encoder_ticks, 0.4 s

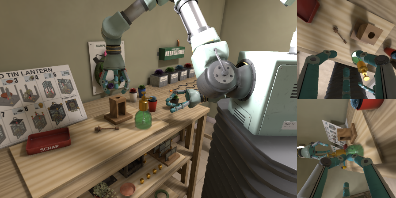R joints 59 0 -85 107 -153 31 48, 325 319 119, -1 98 -21, -50 -19 -85, 60, tips 0 -8 146, 8 4 147, -84 48 139. L joints 146 13 108 111 21 61 -105, 246 560 208, 0 -1 -100, 99 11 0, 56, tips 0 36 147, 31 -18 146, -31 -18 147. Torso joints 349. Base. Camera -471 429 450, 93 -1 -37, 0 -100 2
2717,2050,1075,3260,308,2402,2590,60,0,-8,146,8,4,147,-84,48,139,3715,2195,3280,3314,2283,2739,857,56,0,36,147,31,-18,146,-31,-18,147,349,0,0,2048

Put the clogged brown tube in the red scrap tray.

2720,2062,1077,3274,313,2401,2589,59,0,-8,146,8,4,147,-84,48,139,3639,2332,3313,3281,2414,2622,888,56,0,36,147,31,-18,146,-31,-18,147,349,0,0,2048
